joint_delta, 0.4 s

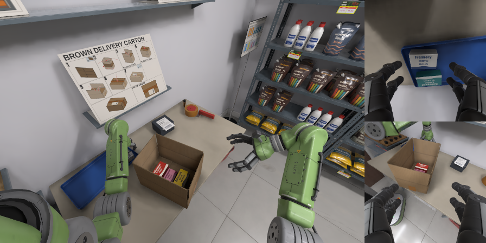R joints 17 -9 77 48 128 -158 76, 506 -122 270, 3 79 -61, 99 4 10, 110, tips 18 -63 147, 18 63 147, -18 63 147, -18 -63 146. L joints 23 3 43 66 32 -121 -17, 535 433 87, 15 24 -96, -84 55 1, 97, tips 18 57 147, 18 -56 147, -18 -56 147, -18 56 147. Torso joints 778. Base. Camera 115 16 780, 72 14 -68, 19 -98 0

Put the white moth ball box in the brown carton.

R500501490506494505492499t500500499i500500500m500500499r500501500 L499507469456445597475490t500494500i500504500m500504500r500495500 T504 B500500500
